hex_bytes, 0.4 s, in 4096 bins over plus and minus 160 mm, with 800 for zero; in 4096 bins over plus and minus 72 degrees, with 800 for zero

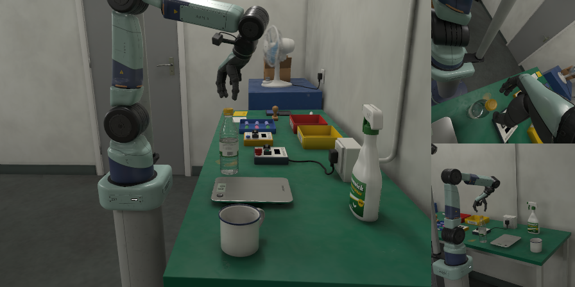R 37 174 1118, 1 100 0, -50 0 87, 47, tips 15 16 124, 23 78 125, 6 78 126, -10 41 66, -21 39 59. Camera 435, -1 29 96, 100 3 0

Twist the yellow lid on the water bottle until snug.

7FE7FC7F87FD7FD7BA828800800800800800800800800800800800800800800800
